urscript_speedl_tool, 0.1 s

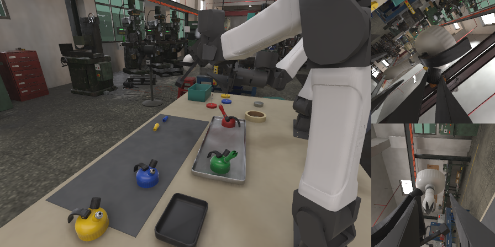R 99 112 740, -98 -10 16, -6 96 26, 48. L 40 71 718, 7 1 100, -68 -73 6, 18. Camera 363, 0 43 90, 100 -1 0

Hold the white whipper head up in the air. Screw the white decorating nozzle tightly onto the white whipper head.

speedl(in_tool([0.001, -0.011, -0.008, 0.04, -0.08, 1.47]), a=5) # right
rq_move(203) # right
speedl(in_tool([0.004, -0.010, 0.001, 0.04, 0.02, -0.02]), a=5) # left
rq_move(229) # left
